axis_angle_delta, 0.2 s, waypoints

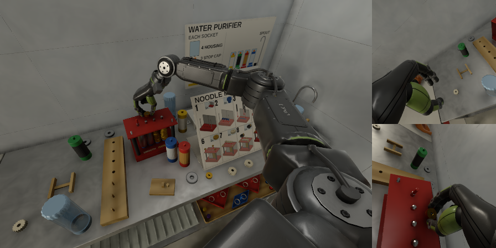R 592 -225 988, -1 0 -100, 68 74 -1, 16, tips 13 30 124, 24 63 125, 6 60 124, -10 40 60, -21 40 54. L 422 254 1181, 1 0 -100, -99 17 -1, 35, tips 15 -22 124, 24 -72 126, 6 -72 125, -10 -40 66, -21 -39 60. Base. Head -37 43. Camera 90 -50 1406, 58 -43 -69, -60 -80 0

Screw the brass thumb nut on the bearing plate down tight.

right position: 0.0 0.2 0.1; rotation: 0.00 -0.02 -1.00 20.2; gripper: 0.2; thumb: 0.4 1.2 -0.3; index: -0.1 -0.6 -0.2; middle: 0.0 -0.4 -0.1; ring: 0.0 0.1 -0.2; little: 0.0 0.0 0.0
left position: 0.0 0.1 0.0; thumb: 0.0 0.0 0.0; index: 0.0 0.0 0.0; middle: 0.0 0.0 0.0; ring: 0.0 0.0 -0.1; little: 0.0 0.0 0.0
base: 0.0 0.0 0.0
head: 0.2 0.0
